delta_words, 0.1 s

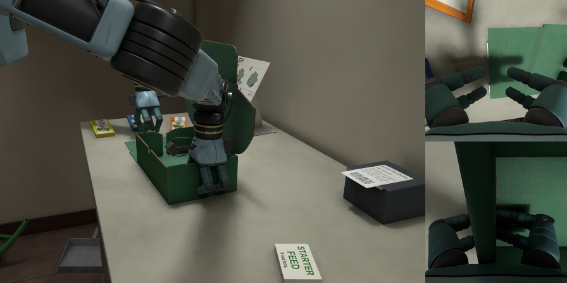R -14 387 755, -5 100 -3, -43 1 90, 3, tips 19 -14 108, 19 5 108, -19 5 107, -19 -14 108. L -191 371 1120, 8 98 -16, 42 -18 -89, 29, tips 19 23 109, 19 -23 109, -19 -23 109, -19 23 109. Base. Camera 391, 0 33 94, 100 -1 0

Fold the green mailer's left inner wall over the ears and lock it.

R left 1 down 6 near 1 tipleft 1 close 3t500512491i500485485m500485485r500518484 L right 3 down 18 near 2 tipaway 0 open 1t500500499i500500500m500500500r500499500 B500500500
